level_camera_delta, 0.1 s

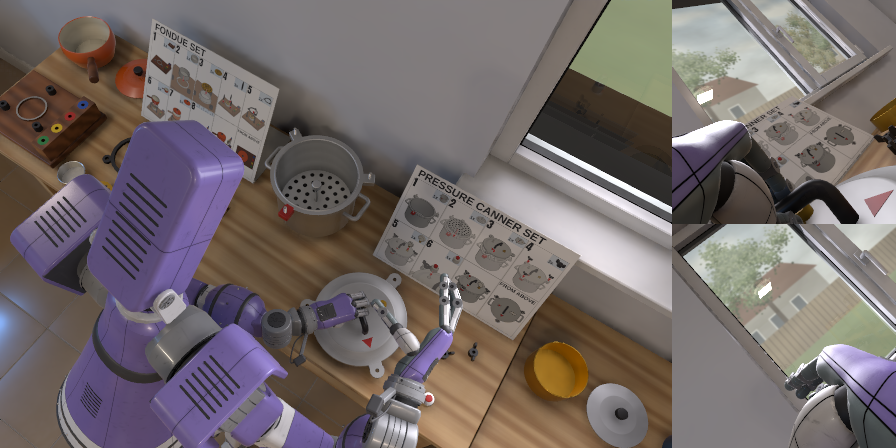R 162 823 283, -26 7 96, 92 -27 27, 96, tips 15 -12 123, 21 106 124, 4 106 125, -13 107 122. L 125 1256 385, 64 71 30, -69 70 -18, 3, tips 16 -34 124, 21 -51 125, 5 -53 124, -12 -56 120. Base. Camera 1335, 4 90 44, 100 -5 0

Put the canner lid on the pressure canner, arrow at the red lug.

R499500500 L499461498500500499497t504463481i498521489m500506497r500502499 B500500500
